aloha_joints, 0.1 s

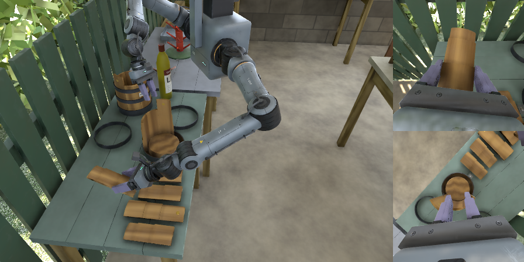R joints 125 0 -108 94 -42 38 -94, 391 165 314, -14 35 -92, 91 41 2, 30. L joints 87 83 -109 93 -8 16 -112, 603 459 179, 77 -43 -48, -56 -81 -18, 73. Torso joints 488. Base. Camera 596 1142 970, -30 -69 -66, -92 40 -1
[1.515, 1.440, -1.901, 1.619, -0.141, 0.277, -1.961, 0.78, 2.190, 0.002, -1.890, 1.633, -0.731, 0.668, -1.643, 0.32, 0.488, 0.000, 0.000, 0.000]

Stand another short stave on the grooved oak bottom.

[1.475, 1.558, -1.902, 1.778, -0.037, 0.255, -2.033, 0.68, 2.112, -0.008, -1.878, 1.525, -0.716, 0.675, -1.574, 0.32, 0.488, 0.000, 0.000, 0.000]
